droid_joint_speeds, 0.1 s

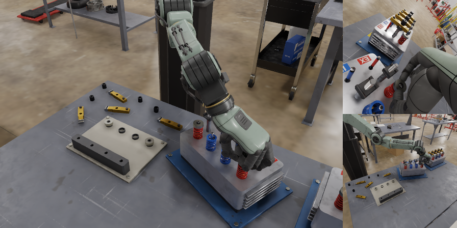R joints -39 51 42 28 -66 -52, 611 553 147, 3 1 -100, 9 100 1, 11, tips 23 35 128, 24 76 131, 8 54 76, -14 51 68. Torso joints 758. Base. Camera 1146 661 703, -69 -40 -61, -50 87 -1

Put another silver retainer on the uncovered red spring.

[0.00, 0.02, -0.08, 0.01, 0.06, -0.03, 1.00, 0.000, 0.000, 0.000, 0.000, 0.000, 0.000, 0.000, 0.000, 0.000, 0.000, 0.000, 0.000, 0.000, 0.000, 0.000, 0.00]
